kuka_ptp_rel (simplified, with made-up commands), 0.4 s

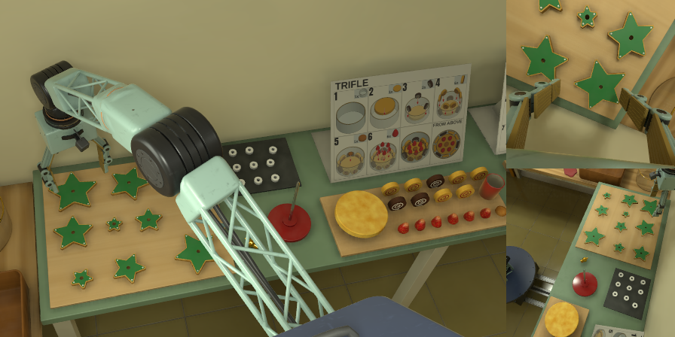R joints -28 61 58 0 61 11, 931 486 74, 0 0 -100, -30 95 0, 125. Torso joints 148. Base. Camera -92 374 1424, 57 -21 -80, -24 -97 8

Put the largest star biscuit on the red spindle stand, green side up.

PTP_REL {A1 -0.68, A2 2.15, A3 -0.55, A4 0.02, A5 -1.58, A6 0.18}
